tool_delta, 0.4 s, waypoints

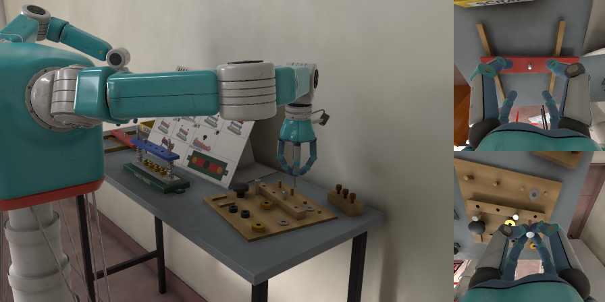R 158 390 1012, 0 100 1, -13 1 -99, 9, tips 0 -10 123, 12 0 123, 0 13 123, -11 0 123. L -364 419 1585, 0 100 0, 98 0 -21, 70, tips 0 42 124, 42 0 123, 0 -42 123, -42 0 124. Base. Camera 506, 0 32 95, 100 1 0

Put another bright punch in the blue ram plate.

R372437477500500500491t500509495i487500493m500486493r513500493 L500500500500500500499i500500500r500500500
